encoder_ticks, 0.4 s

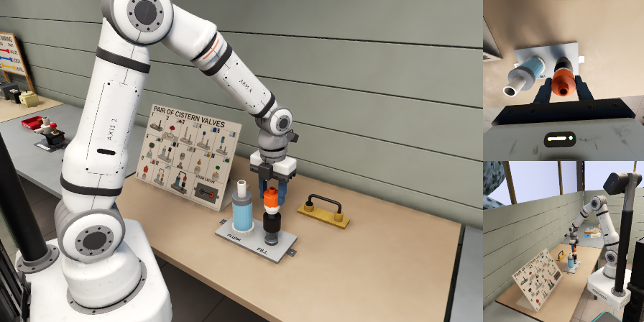R joints -3 18 120 0 42 157, 497 23 168, 0 0 -100, 44 -90 0, 45. Torso joints 541. Base. Camera 97 -591 679, 40 78 -48, 88 -46 -3
2014,2253,3410,2048,2528,3832,45,541,0,0,2048

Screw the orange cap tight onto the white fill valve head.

2014,2253,3409,2047,2528,3939,60,541,0,0,2048
